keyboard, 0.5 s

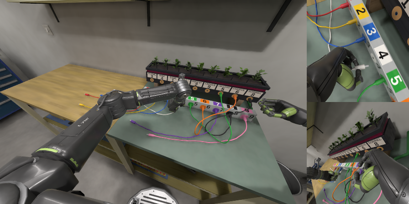R 486 336 324, -97 20 16, 17 1 99, 9, tips 17 30 106, 18 65 108, 6 43 74, -9 40 66, -21 39 59. L 165 458 451, 61 77 20, 77 -53 -35, 3, tips 17 -34 106, 19 -58 107, 7 -45 63, -10 -42 56, -22 -42 51. Base. Camera 504, 0 68 74, 100 0 0

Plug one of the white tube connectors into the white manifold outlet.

L> a2 f17 w10 k2 q8 l1 x3
